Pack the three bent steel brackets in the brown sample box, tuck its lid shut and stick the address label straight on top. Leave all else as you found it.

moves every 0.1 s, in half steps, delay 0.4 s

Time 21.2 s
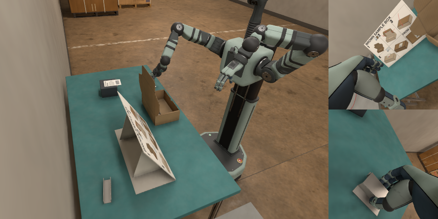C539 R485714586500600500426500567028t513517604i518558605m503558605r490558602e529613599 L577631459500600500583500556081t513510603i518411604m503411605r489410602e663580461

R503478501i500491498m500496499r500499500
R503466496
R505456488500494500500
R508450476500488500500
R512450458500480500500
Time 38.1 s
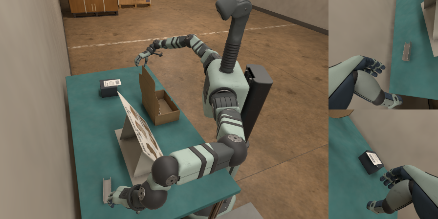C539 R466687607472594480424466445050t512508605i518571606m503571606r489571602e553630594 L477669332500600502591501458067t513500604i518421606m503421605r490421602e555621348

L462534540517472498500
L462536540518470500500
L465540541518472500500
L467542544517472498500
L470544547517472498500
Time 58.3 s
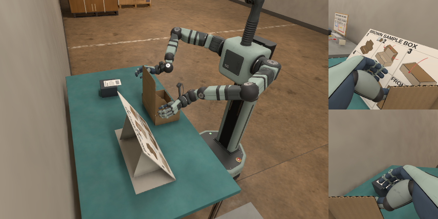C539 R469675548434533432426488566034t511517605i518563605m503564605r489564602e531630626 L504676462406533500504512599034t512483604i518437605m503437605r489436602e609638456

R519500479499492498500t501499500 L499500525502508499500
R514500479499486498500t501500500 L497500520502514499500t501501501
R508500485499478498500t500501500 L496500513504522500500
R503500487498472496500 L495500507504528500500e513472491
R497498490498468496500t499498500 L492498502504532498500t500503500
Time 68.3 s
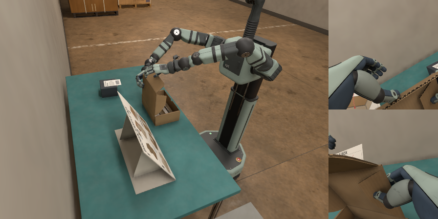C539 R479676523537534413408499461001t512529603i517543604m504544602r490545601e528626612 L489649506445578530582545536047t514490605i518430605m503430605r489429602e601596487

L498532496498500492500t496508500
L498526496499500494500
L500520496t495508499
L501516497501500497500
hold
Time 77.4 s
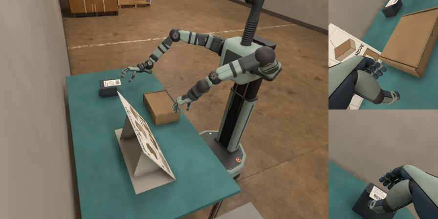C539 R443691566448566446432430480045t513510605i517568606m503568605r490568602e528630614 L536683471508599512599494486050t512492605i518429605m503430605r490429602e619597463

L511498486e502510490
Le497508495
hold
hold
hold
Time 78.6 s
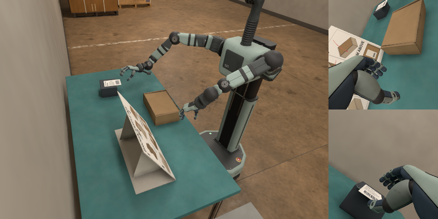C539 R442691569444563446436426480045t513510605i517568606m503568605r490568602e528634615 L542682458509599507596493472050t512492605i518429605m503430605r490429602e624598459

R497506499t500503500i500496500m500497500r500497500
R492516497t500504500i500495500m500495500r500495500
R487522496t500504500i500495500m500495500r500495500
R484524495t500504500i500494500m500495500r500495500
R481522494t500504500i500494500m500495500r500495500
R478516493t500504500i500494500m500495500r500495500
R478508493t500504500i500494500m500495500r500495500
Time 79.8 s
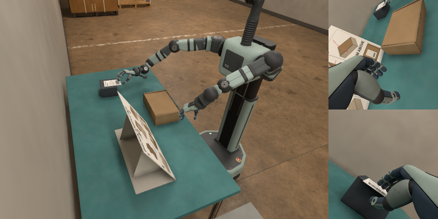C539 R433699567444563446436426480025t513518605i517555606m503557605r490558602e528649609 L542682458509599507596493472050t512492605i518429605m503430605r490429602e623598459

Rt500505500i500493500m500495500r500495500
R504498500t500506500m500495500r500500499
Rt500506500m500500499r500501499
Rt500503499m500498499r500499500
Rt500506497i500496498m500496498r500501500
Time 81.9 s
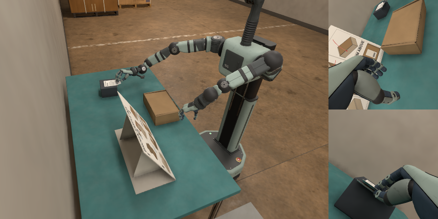C539 R430697566443563447436426480000t513532603i518542605m504545604r490547601e528650608 L542682458509599507596493472050t512492605i518429605m503430605r490429602e623598459

R504442500t501504499
R508438498
R513438495499498498500
R525444483
R539456471499496498500
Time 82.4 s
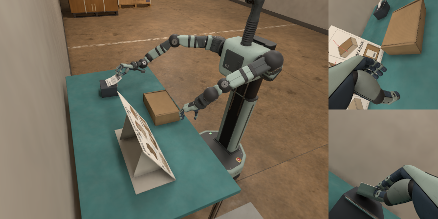C539 R432683566443563447436425480000t513532604i517540605m504545605r490548601e527634612 L542682458509599507596493472050t512492605i518429605m503430605r490429602e623598459

R555466454498494496500
R567478443497492495500
R577484436497492495500e512458494
R582486433497492495500e512464492
R581486431497490495500
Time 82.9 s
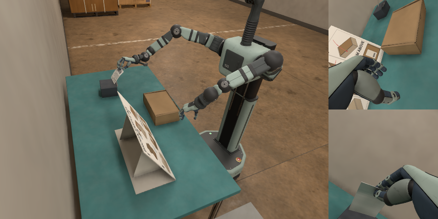C539 R438671562445563445436426480000t513532604i517540605m504545605r490548601e529621614 L542682458509599507596493472050t512492605i518429605m503430605r490429602e623598459

R581486431496490493500
R581488431496492493500
R581488431497492495500
R584488432499490494500t502504499
R584488432498490492500
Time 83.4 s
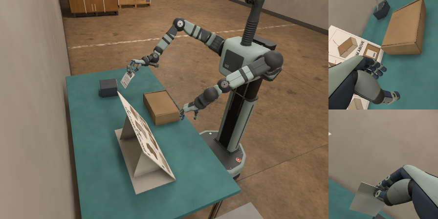C539 R458668543453564439433429477000t513532604i517540605m504545605r490548601e533609612 L542682458509599507596493472050t512492605i518429605m503430605r490429602e623598459

R582486433496490493500
R581488431497492495500
R580488432497492495500
R582488433496490493500
R581488434496490493500
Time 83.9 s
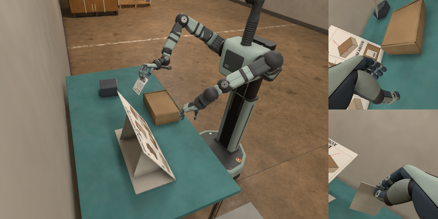C539 R482664522463565434431433473000t513532604i517540605m504545605r490548601e537600603 L542682458509599507596493472050t512492605i518429605m503430605r490429602e623598459

R579488435497492495500e509496464
R572488443497494495500
R559490454498494496500
R543492466498496496500
R527496479499498498500
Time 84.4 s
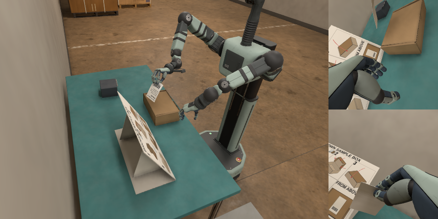C539 R501662505471565430430436469000t513532604i517540605m504545605r490548601e540596595 L542682457509599507596493472050t512492605i518429605m503430605r490429602e623598459

R513498491
R504498500
hold
Rt503504499
hold
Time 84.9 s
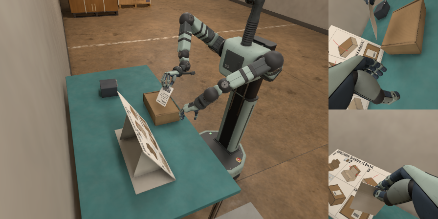C539 R514660494476565428429438468000t513532604i517540605m504545605r490548601e541596588 L542682457509599507596493472050t512492605i518429605m503430605r490429602e623599459

hold
hold
R500500504
hold
hold
R501498502
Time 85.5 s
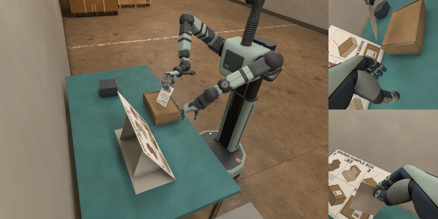C539 R514660494476565428429438468000t513532604i517540605m504545605r490548601e541596588 L542682457509599507596493472050t512492605i518429605m503430605r490429602e623599459

hold
B500501496
B500505485
B500510469
B500515453
B501519442
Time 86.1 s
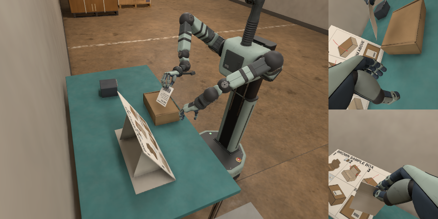C539 R513660494476565428429438468000t513532604i517540605m504545605r490548601e541596589 L542682458509599507596493471050t512492605i518429605m503430605r490429602e623599459

B501522435
B501522433
B501521434
B501519441
L502498504498500501500 B501515452
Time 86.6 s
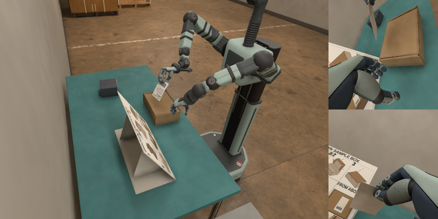C539 R506660512463565433424437481000t513532604i517540605m504545605r490548601e551596599 L528682470510599505589493454050t512492605i518429605m503430605r490429602e608599457

B500511466
B500506482
hold
hold
hold
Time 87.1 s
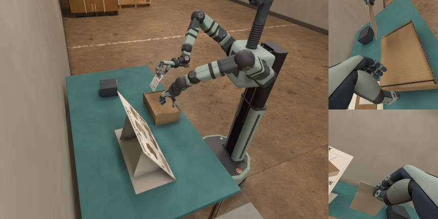C539 R502660531451565442422438496000t513532604i517540605m504545605r490548601e562596608 L515682486511599503578493438050t512492605i518429605m503430605r490429602e592598458

hold
hold
R504500498
R505510484499500503500 L506498499
R509520469 L511496499
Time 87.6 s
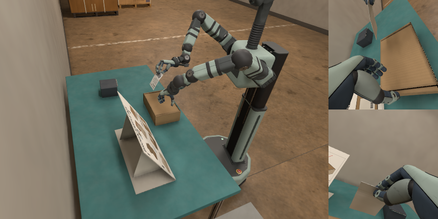C539 R502660533450565443422438497000t513532604i517540605m504545605r490548601e564596609 L514682488511599502577493437050t512492605i518429605m503430605r490429602e590598458

R510526459498500505500 L510496497
R510528454498500505500 L510496497
R511528456498502505500
R509526461498502505500
R509520473
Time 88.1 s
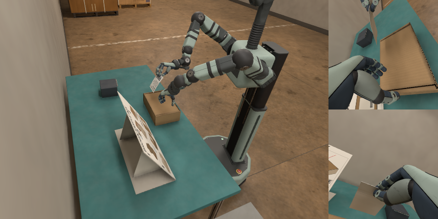C539 R503663528449564442423436498000t513532604i517540605m504545605r490548601e562598606 L515682488511599502577493437050t512492605i518429605m503430605r490429602e591598458

R505510484499500503500
R504504494
hold
hold
hold
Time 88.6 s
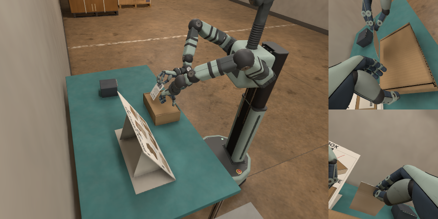C539 R504670518446561442426433499000t513532604i517540605m504545605r490548601e558606596 L516682487511599502577493437050t512492605i518429605m503430605r490429602e591597457

hold
hold
L502498504
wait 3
R504504503499500498500 L500500504
R502512504500500496500 L496504506
R500518504502500495500 L494504510
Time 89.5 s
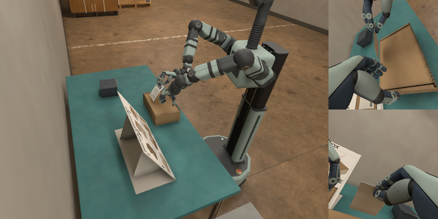C539 R504671517446561442426433499000t513532604i517540605m504545605r490548601e557607594 L516682487511599502577493437050t512492605i518429605m503430605r490429602e591597457

R500520504502500495500 L493504513
R504522503503500496500 L493506513
R506522504503500496500 L492506511
R512522505 L492506511
R517522507501500497500 L493506513
R521524510502500495500 L493506513500498500500
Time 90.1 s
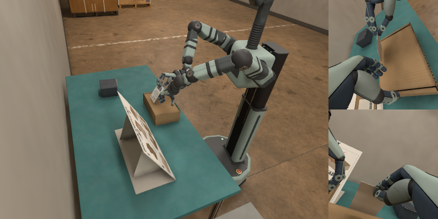C539 R504674518448563442424436498000t513532604i517540605m504545605r490548601e557608594 L515683489511599502577493437050t512492605i518429605m503430605r490429602e590598459

R522528511503500492500 L493506513
R521528510503500492500 L493506513
R517530507504500494500 L490508516
R514530506504500494500 L488510524
R512530505503500492500 L486510534
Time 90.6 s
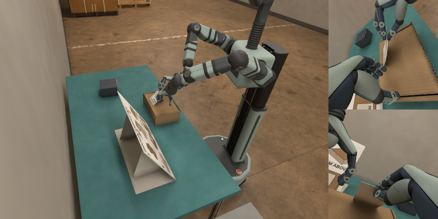C539 R508682519451567444421439497000t513532604i517540605m504545605r490548601e555612594 L512685492511599503578493438050t512492605i518429605m503430605r490429602e586601461

R507526505501500493500 L483512545
R505522504502500495500 L480516553
R504516503 L481518555
R504508503501500497500t501503499i500497499m499500500r500501501 L483520549
R503504501 L485522537
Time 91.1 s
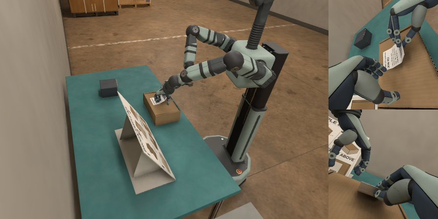C539 R511690520455571446417444496000t513532604i517540605m504545605r490548601e554615594 L509688498511599503578493438050t512492605i518429605m503430605r490429602e583603465

L490520525
Rr500499500 L497520513
L502518504
L502512499
L503508501
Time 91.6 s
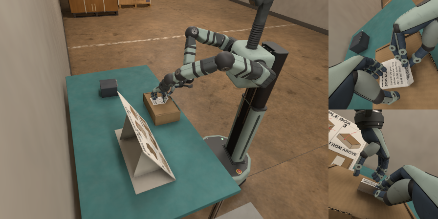C539 R512694521458573446415447495000t514531604i518540605m503545605r490549602e554617594 L503694511511599503578493438050t512492605i518429605m503430605r490429602e576609474

Lm500499501
R503498501
Lm500497502
hold
Rt500502499i500498499 Lm500496502
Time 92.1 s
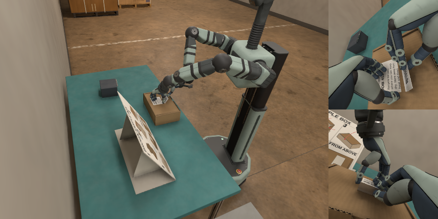C539 R512694521458573446415447495000t514531604i518540605m503545605r490548602e554617594 L502697512510599503578494438049t512492605i518429605m503431604r490429602e575611475

Rt500501500i500499500
Rt501500500i500501500 Lm500495502
Rt501500500m500501500r500501500
Rt501499500i500502501m500502500r500502500 Lm500494502
Ri500503501
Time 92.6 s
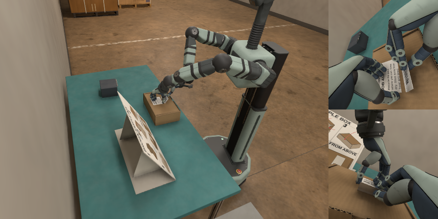C539 R512694521458573446415447495000t513531604i518540605m503545605r490548602e553617594 L502697512510599503578494438049t512492605i518429605m503432605r490429602e575611475

Rt501497500i500506501m500504500r500504500
Rt501492500i500510501m500507501r500507500 Lm501493501
Rt501487500i500516501m500510500r500509500
Rt501483499i500517499m500511500r500510500
Rt502484499i500514499m500509500 L504508500m500492502
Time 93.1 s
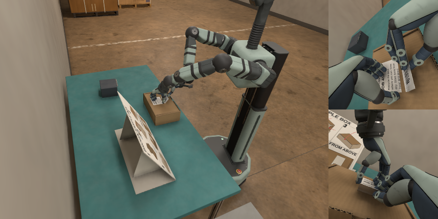C539 R512694521458573446415447495001t513529604i518540605m503546605r490550602e553617594 L502697512510599503578494438049t512492605i518429605m503431605r490429602e575611475

Rt502487499r500503500
Lm499491502
Rt503493500
R504498503t501501501m501500500
R502500504t500507501 Lm499493501
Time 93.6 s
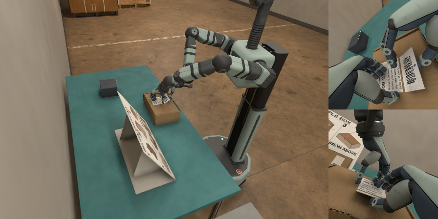C539 R512694521457573446415447495031t511515604i517558605m503559605r489562602e553617593 L502697512510599503578494438049t512492605i518429605m504431605r490429602e575611475

R502500504t499509501
R504500503t499508500
R508500503 Lm499494501
R512498505t500503500
R514496506
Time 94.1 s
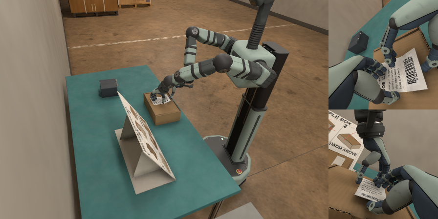C539 R513694521458573446415447495040t513509604i517562605m503562605r489562602e554617594 L503697512509599503578495438050t512492605i518429605m504429605r490429602e575611475

R517496507
R520496508
R520498508
R515498508
R513498507
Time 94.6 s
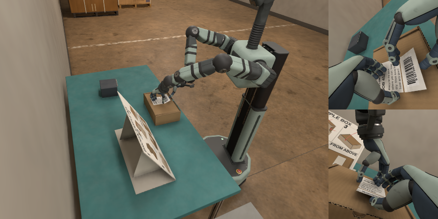C539 R515694522458573446415447495032t513517604i517562605m504562605r489562602e554617594 L502697512510599503578495437050t512492605i518429605m503429605r490429602e575611475

R509498504
hold
Lm500495502
hold
hold
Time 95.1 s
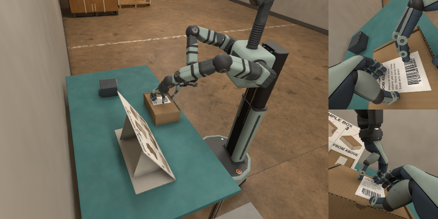C539 R520693524458573446415447495032t513517604i517562605m504562605r489562602e554615595 L503697512510599503578494437050t512492605i518429605m503429605r490429602e575611475

hold
hold
R500500500
Lm500494501
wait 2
R500490513501500497500 L504502500
R498478526504500494500 L507494501
R497468538504500491500 L513488504
R498464548503500489500 L522484509499502498500m499498500
R494464555503500489500 L529488512m500504499
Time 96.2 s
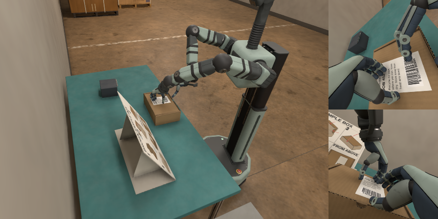C539 R520692525458574447415448495032t513517604i517562605m504562605r489562602e554615597 L503696512510599503578494438050t512492605i518429605m504428606r490429602e575611475

R488468560505500488500 L531498511m500505499
R477472568505500488500 L527508509
R470474574505500488500 L519514506
R468478577505500488500 L511516503m500501500
R467480576503500489500 L505514502
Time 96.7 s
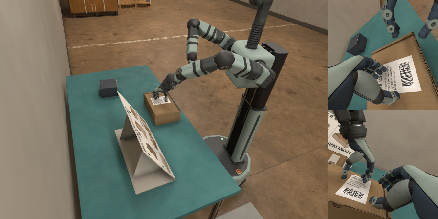C539 R518684538466579449410457493032t513517604i517562605m504562605r489562602e559606614 L508694514511599502577493437051t513492605i518429605m503427606r490429602e577606474

R470482569504500491500e532498562 L504508500
R476484558503500492500 L506504499
R483488540502500495500 L509496500499500498500
R488490524503500496500 L512490501
R497496511 L520484503
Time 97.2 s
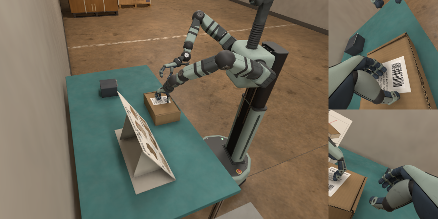C539 R510678558474584452406467492032t513517604i517562605m504562605r489562602e569601633 L510697515510599503577494437050t513492605i518429605m503430605r490429602e577607473

R502496504 L530486509
L533496512
L531506511e503500492
L522514507
R501500497 L513518504
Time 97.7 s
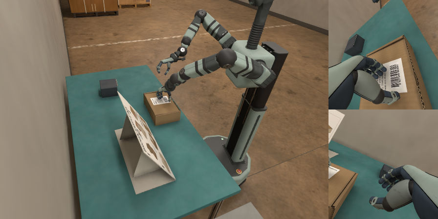C539 R507677565478586453405470491032t513517604i517562605m504562605r489562602e572601638 L513695516511599502577493437050t513492605i518429605m503429606r490429602e579604473

L507514501
L506510499
L506504499
L508496498
L509486495
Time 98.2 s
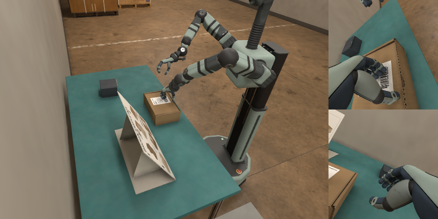C539 R507677565477586454405470491032t513517604i517562605m504562605r489562602e572601638 L518697518510599503578494437050t513492605i518429605m503430605r490429602e580603471

L510472488
L517462476
L525458462
L533456442
L541458427
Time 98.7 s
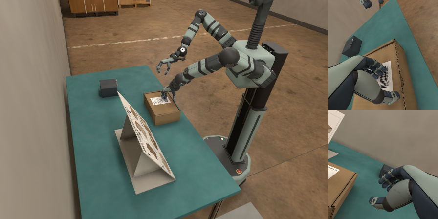C539 R507677565477586453405470491032t513517604i517562605m504562605r489562602e572601638 L519695518511599502577493437050t513492605i518429605m503429605r490429602e581602471

L547460417
L548462414
L546464423
L539470435
L526478455
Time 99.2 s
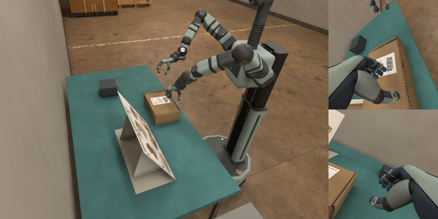C539 R507677565477586453405470491032t513517604i517562605m504562605r489562602e572601638 L528683501511599502577493437050t513492605i518429605m503429606r490429602e595592459

L517486471
L509494486
hold
L503498501
hold
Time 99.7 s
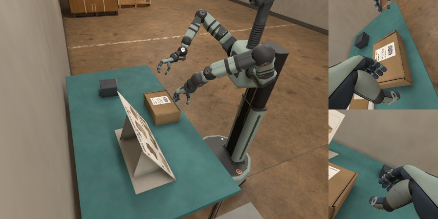C539 R507677564477586454405470491032t513517604i517562605m504562605r489562602e572601638 L536676486510599503577494437050t513492605i518429605m503429606r490429602e606589451

hold
hold
hold
R503498501
hold
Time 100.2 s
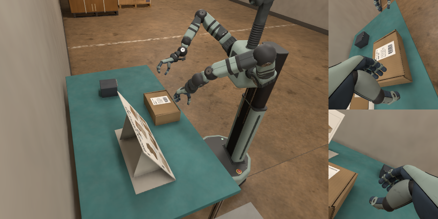C539 R507677564477586454405470491032t513517604i517562605m504562605r489562602e572601638 L536676485511599502577493437050t513492605i518429605m503429606r490429602e608589450

hold
hold
hold
hold
hold
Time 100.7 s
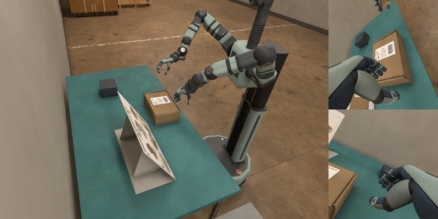C539 R507677564477586454405470491032t513517604i517562605m504562605r489562602e572601638 L536676485511599502577493437050t513492605i518429605m503429606r490429602e608589450

done
